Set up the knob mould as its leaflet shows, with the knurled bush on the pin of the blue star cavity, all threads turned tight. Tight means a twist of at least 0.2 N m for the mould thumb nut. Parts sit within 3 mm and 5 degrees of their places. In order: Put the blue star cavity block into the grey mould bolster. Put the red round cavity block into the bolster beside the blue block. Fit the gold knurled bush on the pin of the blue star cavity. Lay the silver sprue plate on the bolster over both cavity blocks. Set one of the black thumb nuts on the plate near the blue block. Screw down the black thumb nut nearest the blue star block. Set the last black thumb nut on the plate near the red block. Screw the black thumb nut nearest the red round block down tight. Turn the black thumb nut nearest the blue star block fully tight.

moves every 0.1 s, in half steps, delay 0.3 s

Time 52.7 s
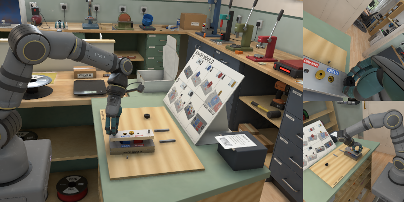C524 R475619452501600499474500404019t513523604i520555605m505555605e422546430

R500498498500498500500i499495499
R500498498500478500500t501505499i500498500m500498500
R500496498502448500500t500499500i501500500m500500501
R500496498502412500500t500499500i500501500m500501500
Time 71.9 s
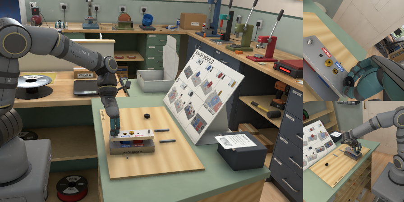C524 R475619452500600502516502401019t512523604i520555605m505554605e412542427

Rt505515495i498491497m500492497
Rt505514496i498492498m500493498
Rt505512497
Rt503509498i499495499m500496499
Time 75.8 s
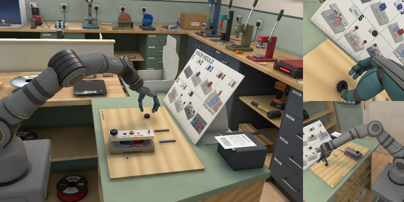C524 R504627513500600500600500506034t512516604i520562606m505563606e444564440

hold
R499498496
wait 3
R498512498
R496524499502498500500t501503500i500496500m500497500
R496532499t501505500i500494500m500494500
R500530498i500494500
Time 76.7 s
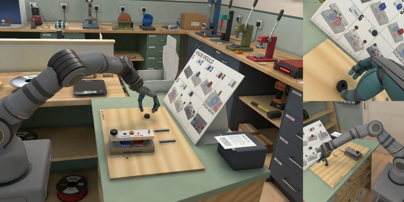C524 R503627513500600500600500506034t512516604i520562606m505563606e444564440

R500520498t500504501i500495500m500494500
R500510500t500504501i500499500
Rt500502500i500499500m500499500
Rt501511497i499494498m500495498
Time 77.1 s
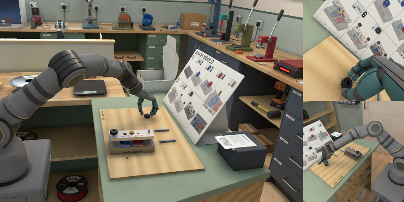C524 R503632513500600500600500507026t513520604i520557606m505558606e444564440

Rt502520493i499488497m500490496
R502496498t501517494i499490497m500491496
R500478492500494500500t501513496i499491498m500492497
R503452483500486500500t500509498i499493498m500494498
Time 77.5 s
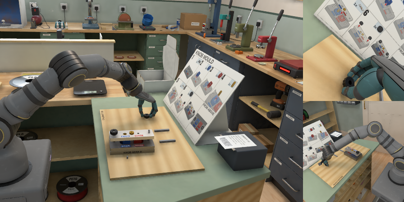C524 R503633513500600501600500507021t513522605i520555606m505556606e445565440

R502416461500464500500t500509498i499494498e480464435
R503396436500444500500t500509498i499495499m500495499e473458401
R502408412500420500500t501509498m500496499e477472370
R503438397500406500500e492504355
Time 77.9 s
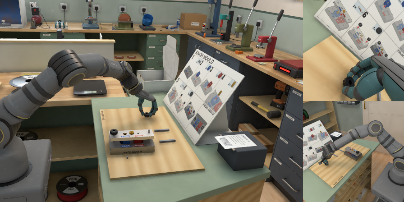C524 R503630512500600501599500510019t513522604i521554605m505555605e444563438

R504468389500396500500e511546347
R505482387500394500500t501508499i499496499e525582354
R505490385502392498500t500506499m500497499e531608375
R507494384502392500500t500505499i499497499e532616408
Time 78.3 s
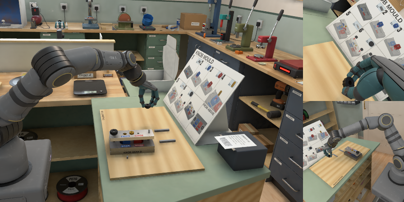C524 R503616502500600500590500543020t513522604i520554606m506555606e440558418

R507500384502392500500t500504499i499498499m500498499e531608443
R505502387500392502500e530588477
R503504397500400502500t501504499e529566502
R500504412500414502500t501508498i500497499m500497499e528544519
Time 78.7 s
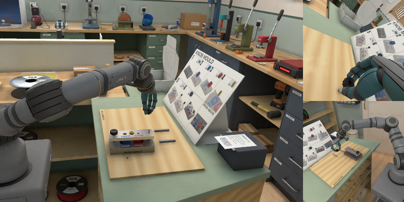C524 R504613480501600499541500591021t513521605i520554606m506555606e445574396

R500510439500438502500t501512497i500495499m499496498
R500514461500462500500t501514496i499493498m499494498
R500512482498480500500t501514496
R498506492498492500500t501510498i499495499m500495499
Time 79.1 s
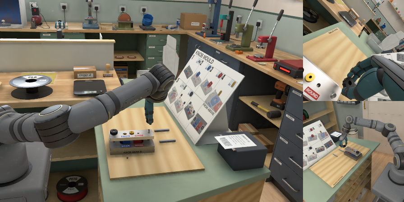C524 R505613462501600501483500598021t513521605i520554605m506555605e450586394

hold
Rt500509498
R500500500t500508498m500496498
Rt500507499i499496499
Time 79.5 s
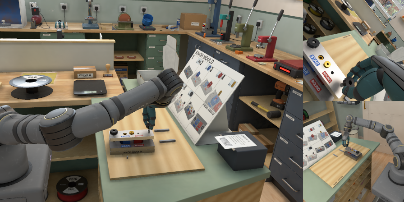C524 R505615457501600501466499594020t513522604i520554605m505555605e451588395

Rt500506499m500497499
Rt500505499m500498499
R500500502i500497499
hold
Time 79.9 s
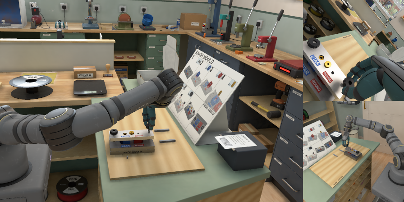C524 R505615457500600500466500594020t513522604i520554606m505554605e451588395

hold
Rt500507498
Rt500508498i499496499m500497499
hold
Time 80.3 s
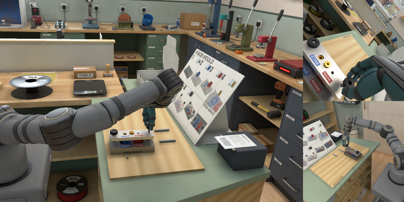C524 R505615457500600500466500594021t513521605i520554605m505555605e452588396

Rt501510498i499495499m500495499
R496500501
R496502501
R496510501t501509498
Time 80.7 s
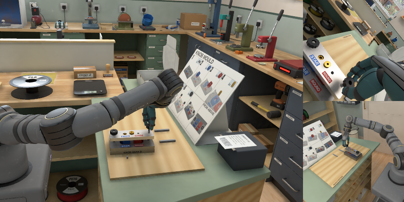C524 R505615457500600500466500594020t513522604i520554605m505555605e452588396

R498514500t501507498m500496498
R500518500t501506499i499496499m500497499
R500514500500516500500t500505499
R500508500500544500500t500506499i499497499m500498499
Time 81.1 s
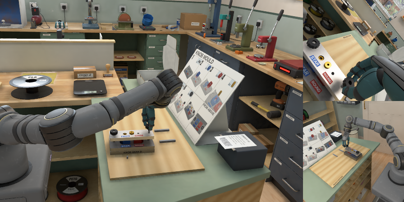C524 R504616458500600500466500594020t513522604i520554606m505555606e451589395

R500502500500580500500e453480438
R500502498500612500500
R502502498500632500500t502508498
R502502498502642500500t502510498i499496499m500496499e407388474
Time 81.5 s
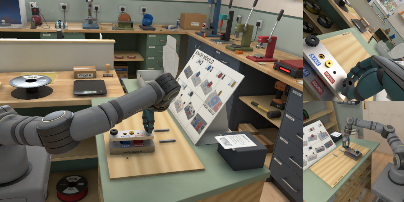C524 R504618458500600500470500596021t513521605i520553606m505554606e450589392

R504500497502644500500t502511497i499494498m500494498
R503496495502644500500t502513497i499493498m500493498
R503496495502646502500e419342631
R503496495500646500500t501512497
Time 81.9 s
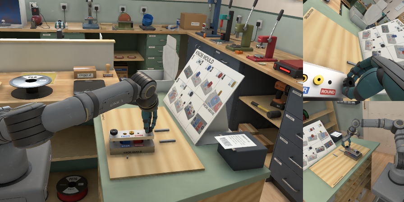C524 R505619458500600499546501589020t513522604i520554605m505555605e436577382

R502498498500648498500t501511497m500494498e471420655
R499498496500648498500
R497500496499648496500t501509498i499494498m500495498e551508588
R497502496498648498500
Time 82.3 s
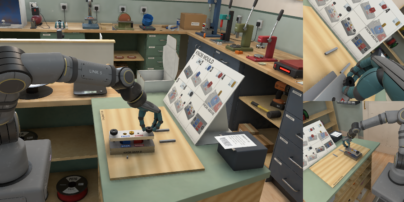C524 R505619457498600500594502533019t513523604i520554605m505555606e423551400

R497502496496648499500t500509498
R497502496496648501500t500510498e598568570
R496500499496636501500t500512497i499494499
R498502498496618503500t500513497m500495499
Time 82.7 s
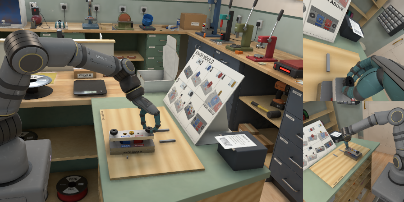C524 R505619457500600502580501439020t514522604i521554605m505554605e428549418

Rt500507498i499497499m500498499
R496502501498506502500t501500500i500501500m500500499
R495502503498442500500t501499500i500502500m500501500
R495502503500394500500t501499500i500502500m500502500
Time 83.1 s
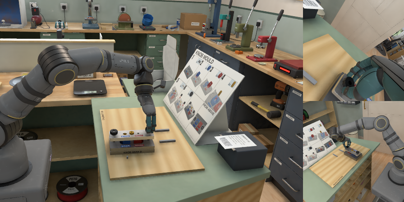C524 R505619457501600501510501401020t513521605i521553605m505554605e442560429

R496500501500368500500t500498500i500502500m500503501e417428444
R498498500500358500500t500497500i500502500m500503500
R500496500498356500500t499496500i500506500m500506500
R500494500498356500500i499506500e406456450
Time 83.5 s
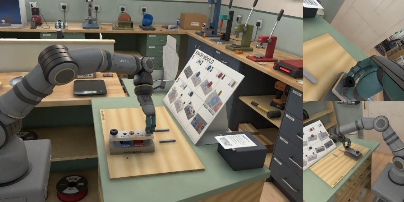C524 R504619457500600500527500404023t514520605i521556605m506555605e439557428

R502494500500356500500i499504500
R504496497502356500500e470510402
R504498497502356500500
R504498497504358497500
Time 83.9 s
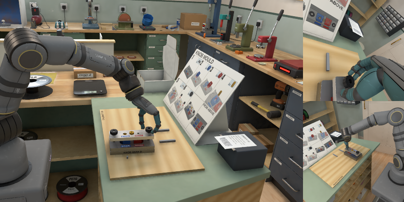C524 R504619457499600500590500457032t513516605i521561605m506561605e423546418

R504498497504358497500
R502500500504358499500
R502502500502356502500e604670438
R500504502502356502500
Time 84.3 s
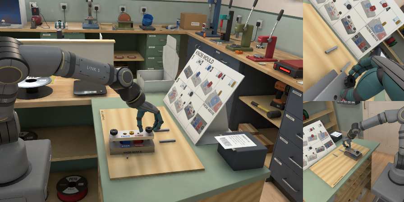C524 R504619457498600498595502531034t513516605i520562605m506562605e422552398

R500504502502354502500t500507500i500495500m500495500
R500502502500354500500
R500500502500364500500i500495500
R500498500500384500500m500498500e566526611
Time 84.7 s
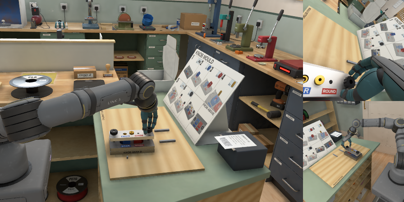C524 R504619457500600499539501592034t513516605i520562605m506562605e439580383

R500498500t500509498i500495499m500496499
R500498500500496500500t501521493i499490497m499491497
R500498500498560500500t503531487i498486495m499486494
R498498500498606498500t502528488
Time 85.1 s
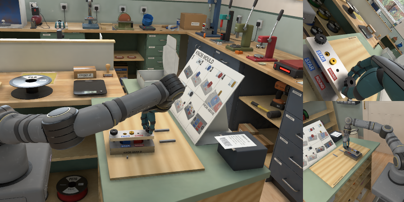C524 R504619457500600500450500587023t513522605i520557605m506558605e453589399

R498500500500632500500i498487496e421460394
R498500500500642500500t501525490i498488496m500487495
R500500500502644500500t501523492i499489497m500488496
R502498498502642500500t501519493i499491497m500490497e400374492
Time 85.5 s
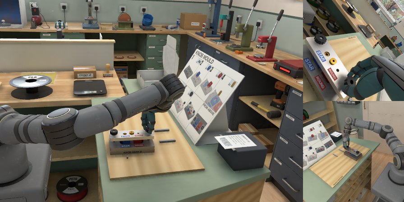C524 R504619457500600499467501594018t514525604i520555605m505556605e451588394

R504496497502642500500t500516494i499493498m500492497
R504494497502642500500t500512496i499494498m500493497
R504494497500644500500t500510497i499495499m500494498e416348658
R502494498498644500500
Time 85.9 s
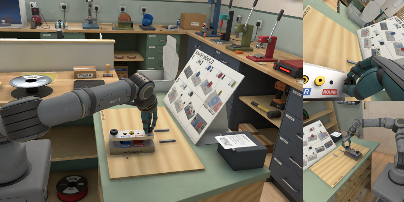C524 R504619457500600499549501587018t513525604i521555605m505557605e434573383

R502494498498646498500t500512496i498493498m500492497e476440650
R500496498499646496500t500514496i498492498m500491497
R499498496497646496500t501517495i498490497m500489496
R497500496497646496500t501519494i498489497m499489496e589542555
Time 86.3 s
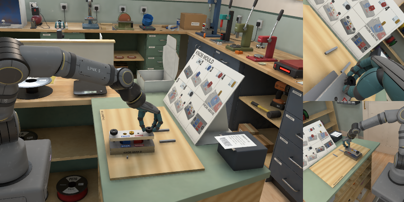C524 R504619457498600500595502530019t513525604i521556605m505557605e420548405

R497500496496646499500
R497500496496646501500t500518494i498490497
R497498496496636503500t500517494i498491497m500491497
R497498496496616503500t499516495i498492498m500492498
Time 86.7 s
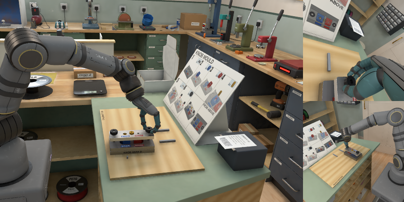C524 R505619458499600502579502438019t514525604i520555605m506557605e427548420

R497498496496584503500t499515495i499493498m500493498
R498498498496546501500
R496498499498520500500t499515496m500494498
Rt499514496i499495499
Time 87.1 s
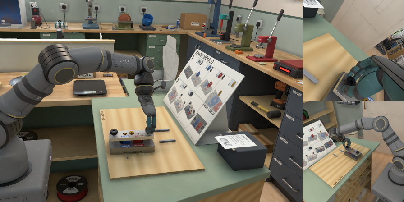C524 R505619457500600501509501400019t514524604i520555605m505556605e442560431

hold
Rm500495498
R496498499500482502500t500507498i499498499m500497499
R494496501500454502500t500501500i500500499m500499500
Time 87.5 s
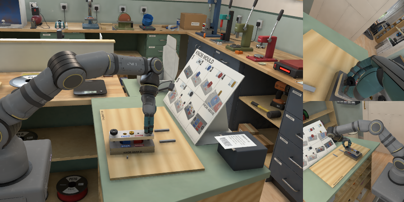C524 R505619457501600500488500401019t514523605i520554605m506555605e445564434

R494496501500420502500t500499500i500501500m500501500
R494496501500388502500t499499500i500501500m500502500e433432451
R496496501500366500500t499498500i500502500m500503500
R498496500500356500500t499497500i500502500m500503500
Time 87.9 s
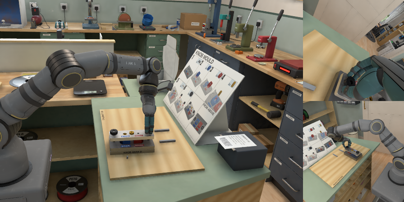C524 R505619457501600500493500400020t514522605i520555605m506556605e443562433

R500496500500352500500t499495500i500505500m500505500e396440450
R502494500500352500500i500506500
R504494497500352500500i500504500e427476446
R504494497502354500500t499499500i500501500
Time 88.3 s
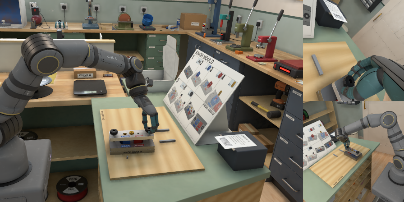C524 R504619457500600501556501417025t514520605i520558605m506558605e430550424

R504496497504354497500e521550353
R504496497505354497500
R504498497505354497500
R504500497506356499500
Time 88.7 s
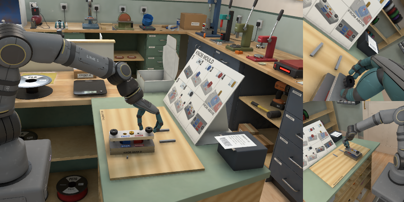C524 R504619457497600499600502492034t513516605i521563605m506562605e417544414

R502504502504354499500
R500504502502354502500e606640500
R500502502502352500500t500506500i500495500m499495500
R500500502502352500500
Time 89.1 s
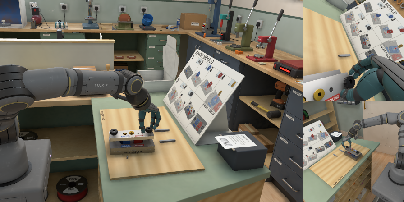C524 R504619457499600499562502578034t513516605i520563605m506562605e430565386

R500500502502362500500t500506500i500495500m500495500
R500500502500382502500t500504500i500495500m500495500
R498498500t500507498i499497499m500498499
R498498500498496500500t501519494i498493498m500493497e503504505
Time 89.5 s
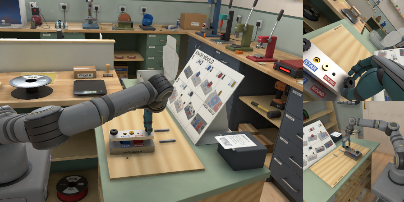C524 R504619457500600500479500598027t513520605i520559605m505559605e448585391

R498498500498562498500t502529488i498489496m499489495e470492433
R498498500498610498500t502529488i499489496
R498498500498634500500t503529488i499487496m499487495e417458386
R498500500500644500500t502528488m500487495
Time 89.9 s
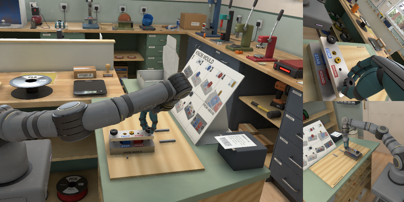C524 R504619457499600501436499577020t514522604i520555605m505556604e455588405

R500498500502646500500t502526489i498489496
R502498498502648500500t501523491i498491497m501490496
R502494498502648500500t501519493i498493498m500491497e394344552
R504490497502648500500t501516495i498494499m500493498
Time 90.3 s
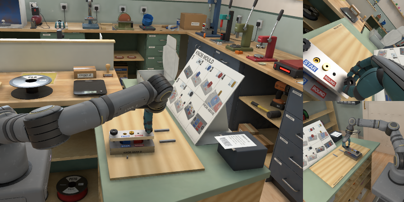C524 R504619457500600499492501600018t513524604i521554604m504556604e443582387

R504492499500648500500t501513496
R504494499498648500500t501512497m500493498e434394685
R502494498498648498500t501510497i499495498m500494498
R500496498497650496500t501509498
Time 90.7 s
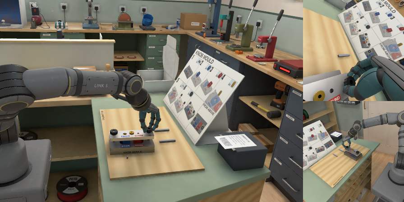C524 R504619457498600500579502561019t513525604i520555605m505557605e425557392

R497498496497650496500e566524560
R498498498495650497500t500514496i499491498m500491497
R498500498496650499500t500518494i498489497m500489496
R498498498496650501500
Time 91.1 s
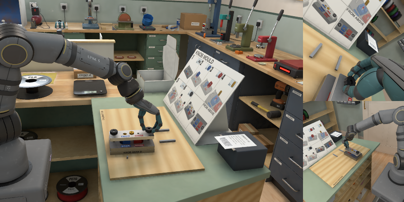C524 R504619458497600501597503478020t513525604i520556605m505557605e419544418

R498498498496640501500i498491497e592580561
R498498498496620503500t499517495m499491497
R496498499496570503500t500509498i499496499m499496499
R494498499496504503500t500501500i500501500m500501500
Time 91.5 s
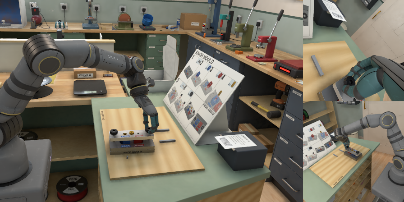C524 R505619458500600502553502415019t514524604i520555605m506556605e435553427

R494498499498440500500t500500499
R494496499500392500500t500499499i500502500m501502500e435434452
R496496499500366500500t499499500i500502500m500503500
R498494498500354500500t499498500i500503500m500503500
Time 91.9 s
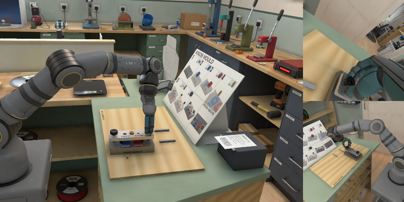C524 R505619457500600501495501400020t514523605i520555605m505556605e444562433

R500496500500350500500t499494500i500505500m500504500e394436451
R502494500500350500500t499495500
R504494499500352500500i500502500e422470451
R504494499502352500500t499499500
